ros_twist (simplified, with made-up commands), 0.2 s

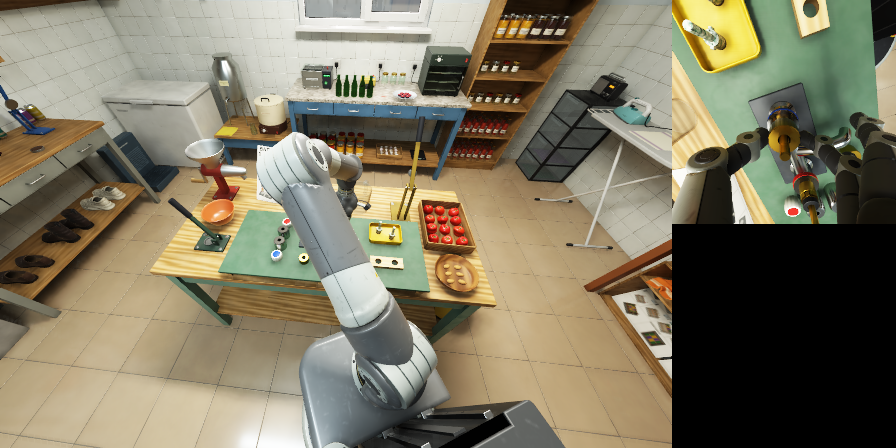R 600 -107 169, -2 3 -100, -69 73 4, 36, tips 0 -31 175, 30 95 176, 0 29 178, -30 95 176. Base. Head -19 49. Camera 14 131 897, 62 -21 -75, -33 -94 0

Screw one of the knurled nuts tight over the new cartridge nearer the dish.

twist: {linear: {x: 0.001, y: 0.004, z: -0.001}, angular: {x: 0.00, y: 0.00, z: 0.05}}
gripper: {position: 0.021}
thumb: {thumb_x: 0.000, thumb_y: -0.077, thumb_z: 0.025}
index: {index_x: 0.000, index_y: 0.000, index_z: 0.000}
middle: {middle_x: 0.000, middle_y: 0.120, middle_z: 0.050}
ring: {ring_x: 0.000, ring_y: 0.000, ring_z: 0.000}
cmd_vel: {linear: {x: 0.000, y: 0.000}, angular: {z: 0.00}}
head: {pan: 0.00, tilt: 0.00}
